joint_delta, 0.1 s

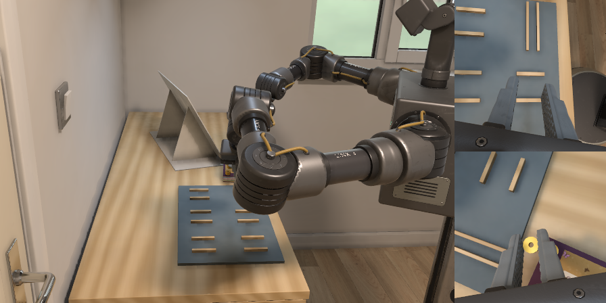R joints 98 25 -107 100 -43 -6 -72, 600 -48 896, 32 48 -82, 83 -56 0, 17. L joints 87 50 -70 122 -71 10 -89, 483 177 976, 14 -55 -82, -97 -26 1, 28. Torso joints 657. Base. Camera 151 1251 1483, 31 -88 -37, -94 -35 4

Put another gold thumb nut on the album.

R501499500500499499501496 L500502500501501500500500 B500500450
